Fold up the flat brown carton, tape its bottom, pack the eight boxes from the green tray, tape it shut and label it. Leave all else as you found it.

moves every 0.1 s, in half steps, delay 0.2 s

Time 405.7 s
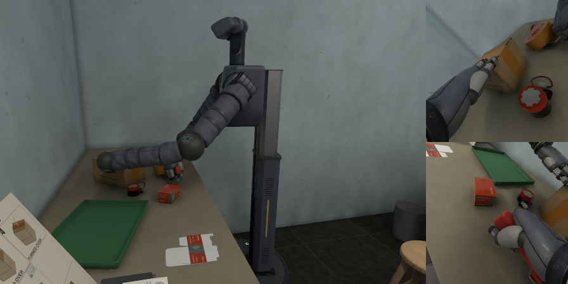C515 R463626558523595477431500428000t536566604i520538577m505535576r492527574l481528573e476584668 L401613536490592538522540411029t556396574i527357597m504346602r483355597l460378585e484563486

Rt500499500i500501500m500501500r500501501l499501501
Rt500499500i500501501m500502501r499502501l499501501
Rt500499500i500502501m500503501r499502501l499501501
Rt498488508i501504513m500508515r498509514l497509514
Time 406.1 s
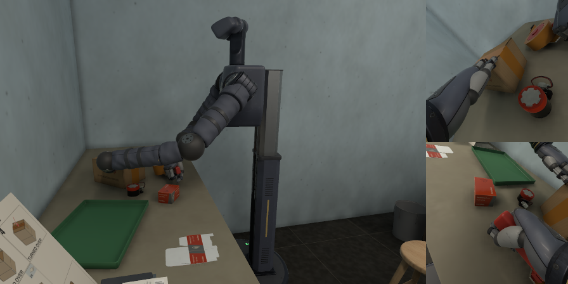C515 R463626558524594477431500428000t537562606i520539579m505536578r492528576l480529574e476584668 L402613536490592538522540411029t556396574i527357597m504346602r483355597l460378585e484563486

Rt488461517i503526539m500531538r496539539l495534534
Rt480444516i502541542m500536538r497546540l495554532
Rt480442506i501537526m499531525r498543525l497543517
Rt488475501i500525507m499521509r500520507l498526500 Lm501509508
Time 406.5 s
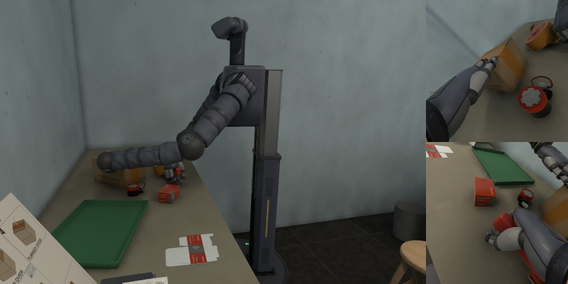C515 R463626558524594477431500428022t527526623i522563618m505562614r488561614l475562609e476584668 L402613536490592538522540411029t556396574i527357597m504346602r483355597l460378585e484563486

Rt496498499i499511501m499514504r499522504 Lr500500501
Rt500508501i499506501m500511503r499521503l499506499
Rr499519502 Li501503503m501510509
Rt500501500i500501500m500503501r498517501l500503499 Lm501510510r500503503
